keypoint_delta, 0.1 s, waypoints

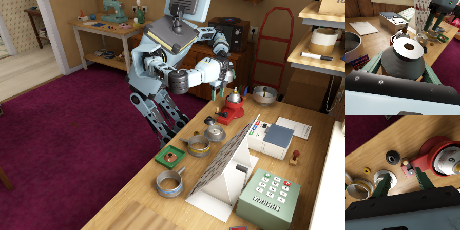R 241 758 1241, -1 100 -1, 76 1 65, 61. L 347 765 1499, 8 33 -94, -100 -1 -9, 85. Base. Camera 1687, -2 58 81, 100 3 0

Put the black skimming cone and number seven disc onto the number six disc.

R470540479522500460478500544 L499497499517503501487503499 B500500500
